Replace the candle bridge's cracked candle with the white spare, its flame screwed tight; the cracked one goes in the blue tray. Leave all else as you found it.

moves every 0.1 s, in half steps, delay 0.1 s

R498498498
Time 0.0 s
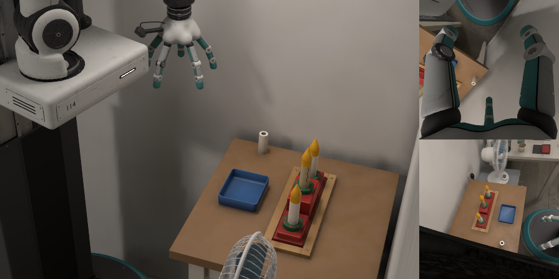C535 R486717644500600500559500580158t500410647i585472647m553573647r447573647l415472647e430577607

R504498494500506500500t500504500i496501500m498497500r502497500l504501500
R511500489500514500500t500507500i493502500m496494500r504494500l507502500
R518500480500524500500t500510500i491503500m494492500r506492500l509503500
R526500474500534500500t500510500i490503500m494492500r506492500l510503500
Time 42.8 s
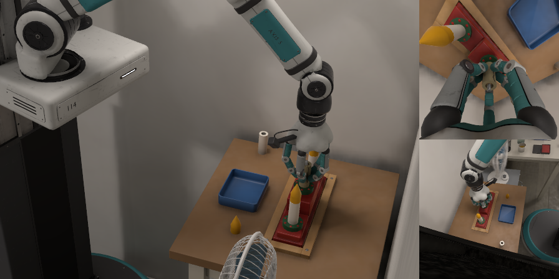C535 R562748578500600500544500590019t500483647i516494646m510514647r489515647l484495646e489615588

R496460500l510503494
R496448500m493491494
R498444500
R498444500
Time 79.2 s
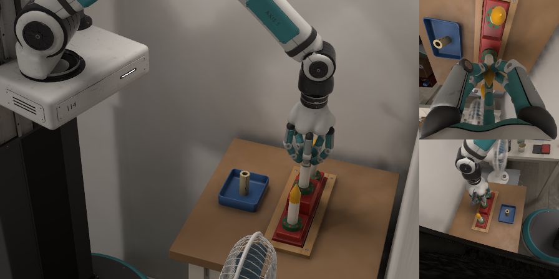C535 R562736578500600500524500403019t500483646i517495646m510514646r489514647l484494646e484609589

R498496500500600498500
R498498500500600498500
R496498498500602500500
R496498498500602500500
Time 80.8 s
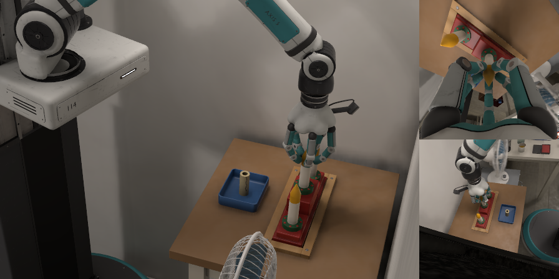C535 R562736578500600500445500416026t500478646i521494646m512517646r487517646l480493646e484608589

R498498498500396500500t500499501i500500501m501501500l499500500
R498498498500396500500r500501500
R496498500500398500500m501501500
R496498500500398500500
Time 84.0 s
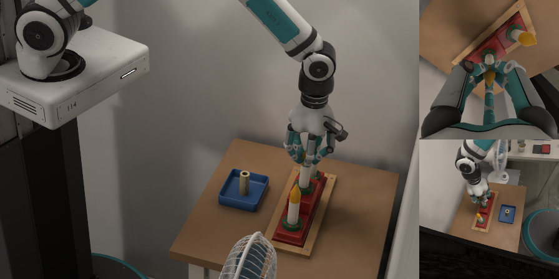C535 R562736578500600500408500539019t500483647i517495647m511514646r490515647l483495646e484608589

R498498500500600500500t500507497i491503495m495493496r505491495
R496498500500602500500t500508496i489504494m494492495r506490494l510502495
R496498500500602500500t500509496i488504493m493491494r507489493l511503494
R496498500500602500500
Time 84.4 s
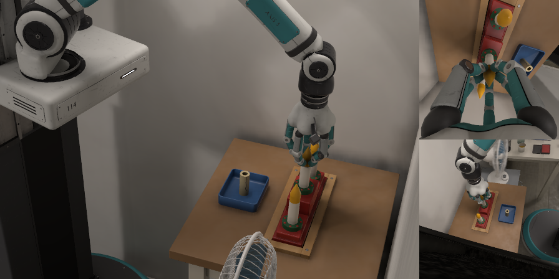C535 R562736577500600500456500590019t500483647i517495647m511514646r490515647l483495646e484608589

R498498500500604500500l511503494
R498498500500604500500r507489493
R498498500500602500500
R498498500500602500500
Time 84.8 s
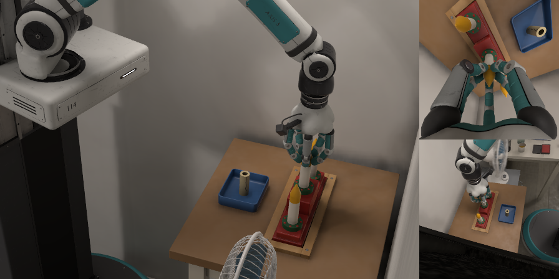C535 R562736577500600500533500594019t500483647i516495646m511514646r490515647l483495646e484608589

R498498500500604498500
R498498498500604498500
R498498498502602500500
R498498498502602500500
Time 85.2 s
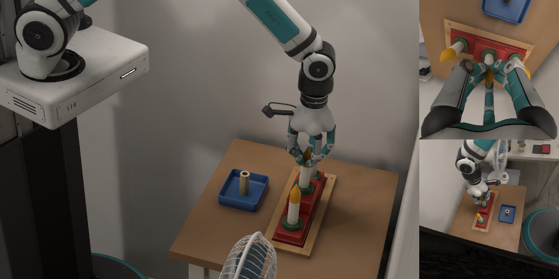C535 R562736578500600499590500543019t500483647i516495646m511514646r490515646l483495646e484608589

R498498498500604500500
R498498500500604498500
R498498500500602498500
R496498498500602500500
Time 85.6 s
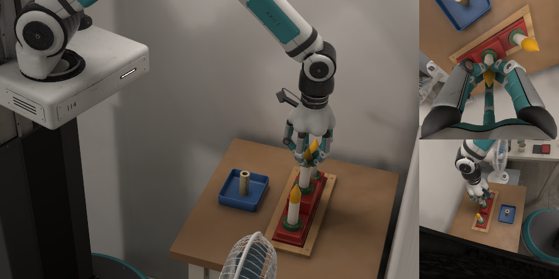C535 R562736578500600500590500457019t500483647i516495646m511514646r490515646l483495646e484608589

R498498498500602500500
R498498498500602500500
R496498498500604498500
R496498498500604498500
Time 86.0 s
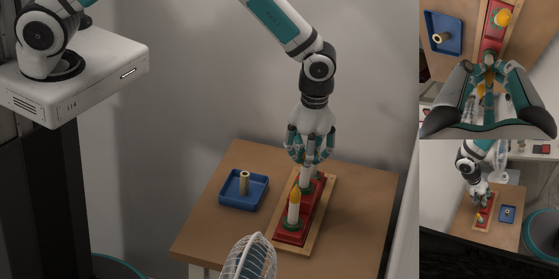C535 R562736578500600500543500410019t500483647i517495646m511514646r490515646l483495646e484609589

R496498498500602500500
R498498500500602500500
R496498500500604500500
R496498500500604500500
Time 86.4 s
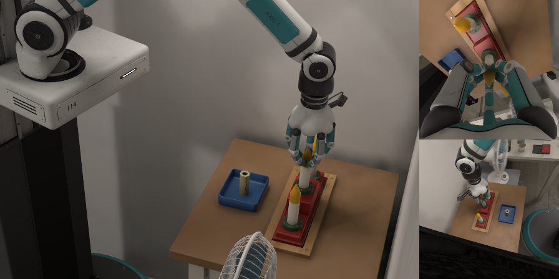C535 R562737578500600500466500406019t500483647i516495646m511514646r490515646l483495646e484608589

R496498498500602500500
R496498498500602500500
R496498500500602500500t500508496i489504495m493493495r506490494l510502495
R496496500500574500500t500504498i495502498m497497498r503495498l505501498
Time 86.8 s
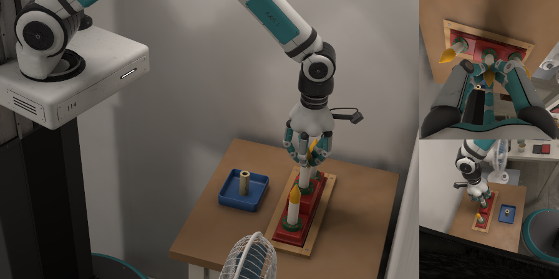C535 R562737577500600500409500458019t500483647i516495646m511514646r490514646l483495646e484608589

R498496500500532500500t500499500i500499500m501500500r500501500l499500500
R498496500500478500500
R498496500500428500500t500499500i501500500m500501500r500501500
R498498500500402500500i501500499m500501499r500500499l499500499
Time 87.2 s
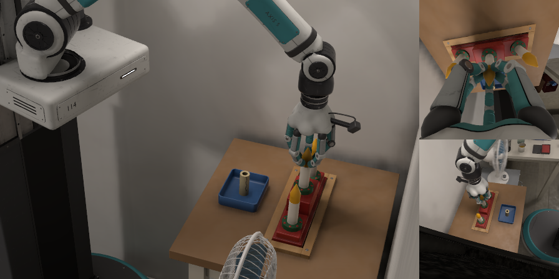C535 R562736577500600500402500482022t500481647i518494647m512515646r489516647l482494647e484608589

R496498500500396500500t500498499i502500499m501501499r499501499l498499499
R496498500500398500500t500496499i504498499m503503499r497504499l496499499
R498496498500398500500t500496500m503503500l497499501
R498498498500396500500r498502500
